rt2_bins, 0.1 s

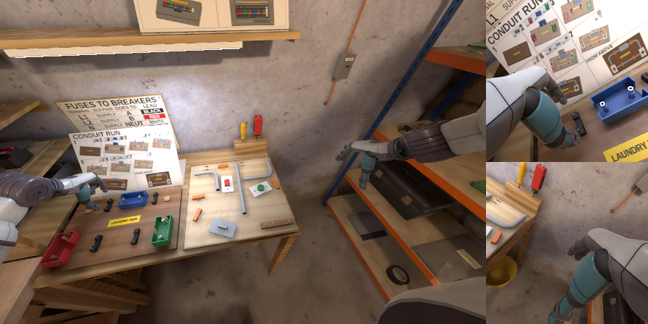R 500 -481 1064, 0 0 -100, 100 0 0, 119, tips 21 -14 152, 30 130 154, 6 130 155. L 587 524 951, 0 0 -100, -100 -7 0, 42, tips 21 -16 154, 22 -101 155, 8 -54 93. Base. Head -8 45. Camera 140 -11 1526, 70 -10 -71, -14 -99 0

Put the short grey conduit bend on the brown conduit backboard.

0 128 128 128 128 128 128 0 128 128 128 128 128 128 128 128 128 128 128 128 128 128 128 167 128 128 128 128 128 128 128 128 128 128 128 128 128 128
